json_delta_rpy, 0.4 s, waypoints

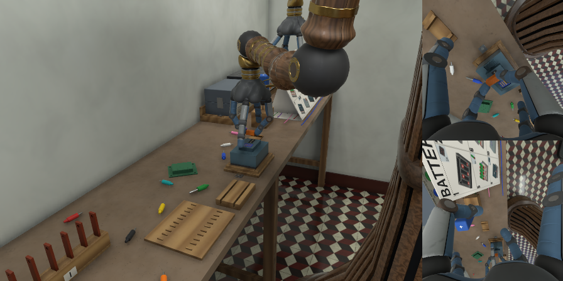R 401 -550 279, 0 0 -100, -63 78 0, 63, tips 0 -42 173, 143 0 160, 0 41 173, -145 0 159. L 422 -137 115, 0 0 -100, -99 -12 -1, 25, tips 0 23 178, 116 0 177, 0 -22 177, -116 0 177. Base. Camera 35 820 513, 46 -80 -39, -88 -47 -5

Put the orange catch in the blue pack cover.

{"right": {"position": {"x": 0.2, "y": 0.5, "z": 0.4}, "grip": 0.33, "thumb": {"thumb_x": 0.0, "thumb_y": 0.0, "thumb_z": -0.1}, "index": {"index_x": 2.0, "index_y": 0.0, "index_z": -1.8}, "middle": {"middle_x": 0.0, "middle_y": 0.4, "middle_z": 0.1}, "ring": {"ring_x": -1.3, "ring_y": 0.0, "ring_z": -1.5}}, "left": {"position": {"x": -8.6, "y": -21.3, "z": -9.1}, "rotation": {"roll": -0.5, "pitch": 0.1, "yaw": -0.1}, "grip": 0.05, "thumb": {"thumb_x": 0.0, "thumb_y": -9.9, "thumb_z": -5.0}, "index": {"index_x": -0.4, "index_y": 0.0, "index_z": 0.2}, "middle": {"middle_x": 0.2, "middle_y": 14.7, "middle_z": -7.6}, "ring": {"ring_x": -0.4, "ring_y": 0.0, "ring_z": -0.4}}, "base": {"forward": 0.4, "left": -0.3, "turn_left": 0.0}}
